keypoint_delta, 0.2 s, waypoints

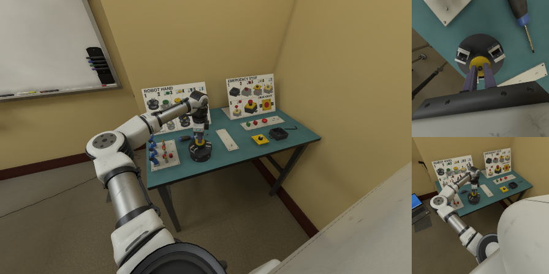R -31 482 541, -1 100 0, 6 0 100, 15. Base. Head -26 41. Camera 1450, 0 65 76, 100 0 0

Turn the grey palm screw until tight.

R500500501517499502481499495 E501500
